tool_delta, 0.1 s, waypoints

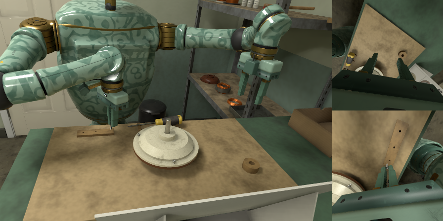R -143 413 639, 0 100 0, -70 0 71, 8. L 281 268 619, 0 100 1, 54 0 -84, 55. Base. Camera 471, 4 48 87, 100 -9 0

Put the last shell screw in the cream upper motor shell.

R449438462501500500492 L501501501500500499500 B500500500
